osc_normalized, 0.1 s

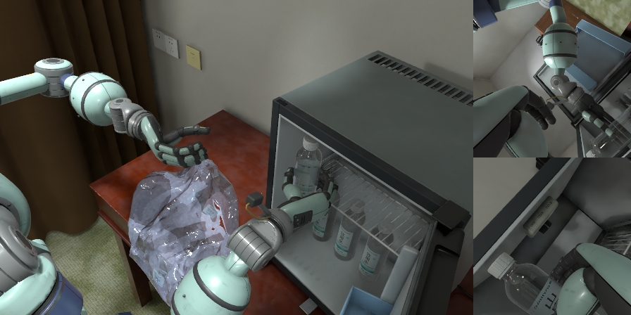R 615 -334 392, 73 68 -6, 68 -73 1, 45, tips 14 12 124, 20 71 125, 4 72 125, -13 72 122. L 475 -160 439, 71 -68 19, 68 73 9, 52, tips 15 -13 124, 21 -80 125, 4 -81 125, -12 -81 122. Camera 108 -699 971, 49 57 -66, 76 -65 0

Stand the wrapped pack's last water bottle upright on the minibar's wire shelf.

[0.116, -0.012, 0.001, 0.000, 0.000, 0.000, 0.37, 0.000, 0.000, 0.000, 0.000, 0.000, 0.000, 0.000, 0.000, 0.000, 0.000, 0.000, 0.000, 0.000, 0.000, 0.000, 0.000, 0.000, 0.000, -0.10, 0.000, 0.000, 0.000, 0.000, 0.000, 0.000, 0.000, 0.000, 0.000, 0.000, 0.000, 0.000]
